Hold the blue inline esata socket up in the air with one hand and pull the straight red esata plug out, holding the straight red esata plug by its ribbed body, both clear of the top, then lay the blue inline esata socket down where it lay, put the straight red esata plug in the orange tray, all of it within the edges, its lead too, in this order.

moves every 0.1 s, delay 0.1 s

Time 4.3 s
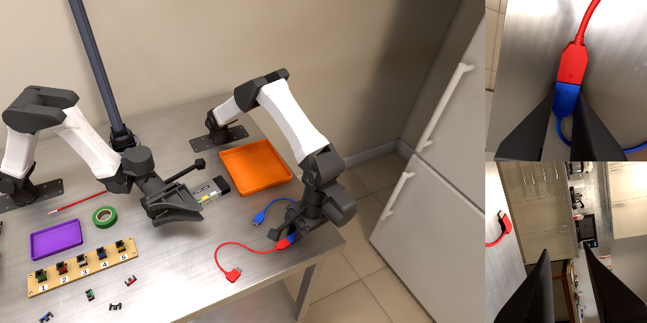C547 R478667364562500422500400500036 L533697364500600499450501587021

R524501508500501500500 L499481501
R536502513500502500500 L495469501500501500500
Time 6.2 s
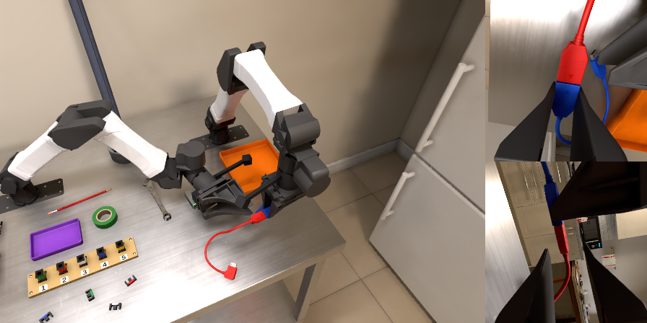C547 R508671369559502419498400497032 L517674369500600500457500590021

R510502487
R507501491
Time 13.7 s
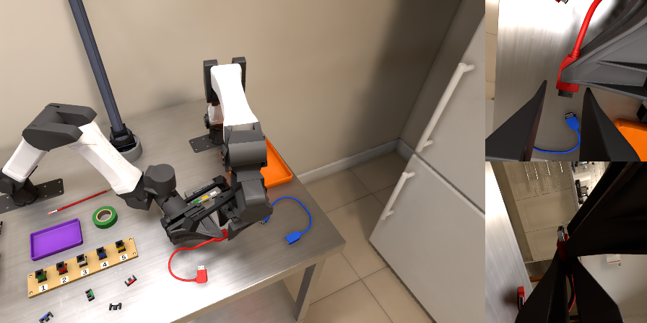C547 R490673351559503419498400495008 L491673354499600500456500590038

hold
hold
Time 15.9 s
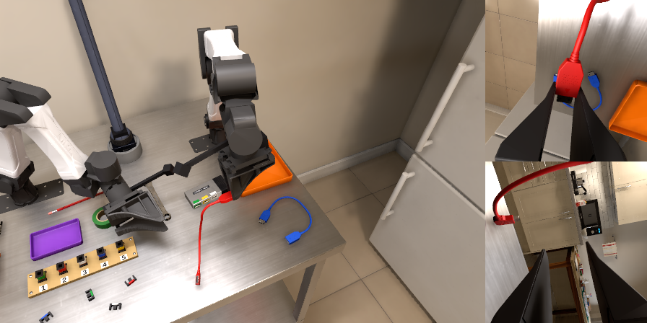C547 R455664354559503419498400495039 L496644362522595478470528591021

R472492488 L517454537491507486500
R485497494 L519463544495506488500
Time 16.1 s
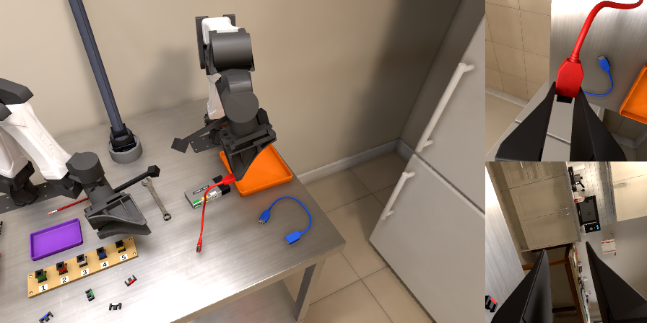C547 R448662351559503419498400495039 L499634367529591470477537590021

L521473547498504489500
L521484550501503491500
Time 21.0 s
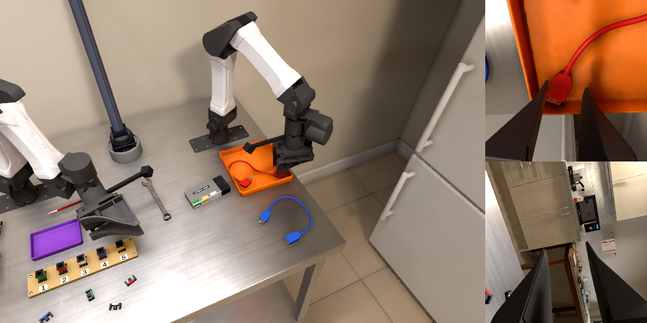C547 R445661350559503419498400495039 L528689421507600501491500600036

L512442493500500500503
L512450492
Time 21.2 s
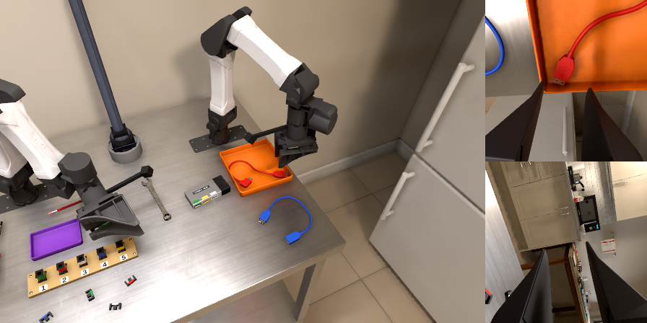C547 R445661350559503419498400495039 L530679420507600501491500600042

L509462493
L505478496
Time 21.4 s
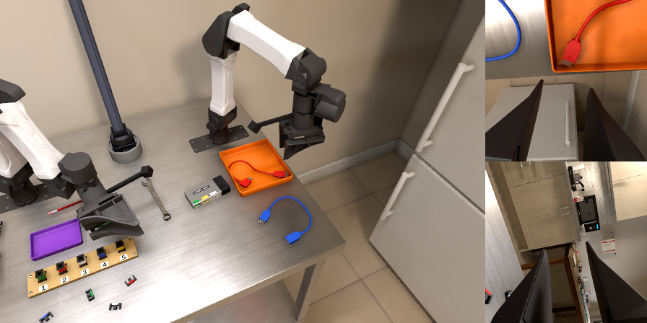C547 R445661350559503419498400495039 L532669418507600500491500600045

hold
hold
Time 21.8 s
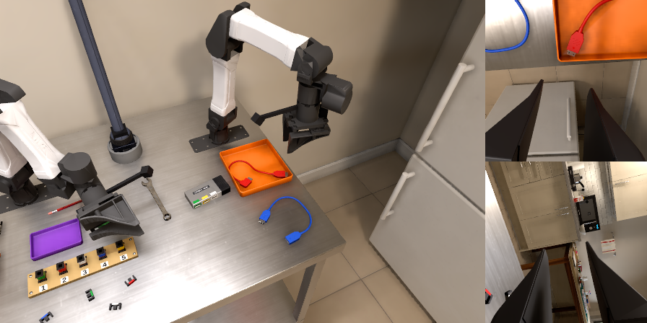C547 R445661350559503419498400495039 L533663417507600500491500600045

hold
hold
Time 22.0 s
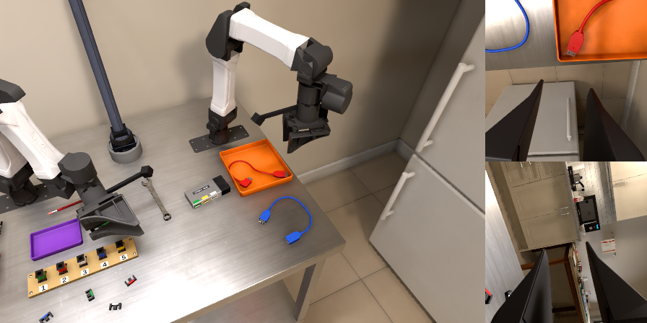C547 R445661350559503419498400495039 L533663417507600500491500600045

hold
hold
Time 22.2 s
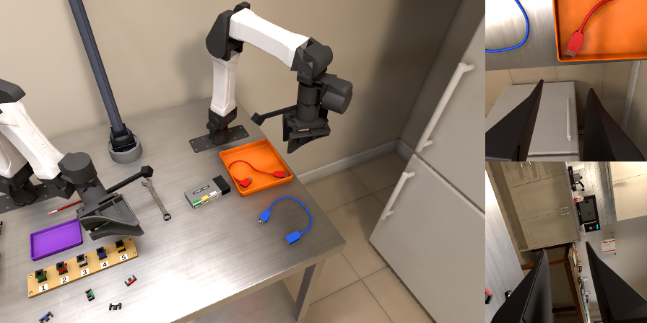C547 R445661350559503419498400495039 L533663417507600500491500600045

hold
hold
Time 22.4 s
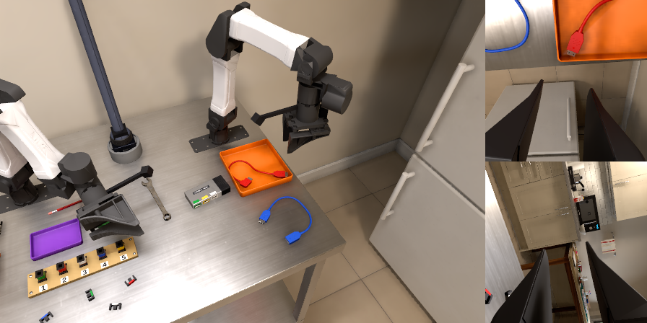C547 R445661350559503419498400495039 L533663417507600500491500600045

done
